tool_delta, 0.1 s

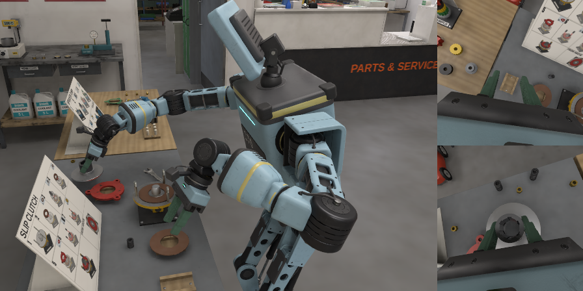R -530 768 1348, -53 84 -7, -17 -3 98, 49. L -104 601 770, -47 86 -22, -42 0 91, 45. Base. Camera 855, 1 44 90, 100 -2 0

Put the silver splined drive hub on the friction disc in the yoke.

R497479458512496480490 L499500500 B500500500
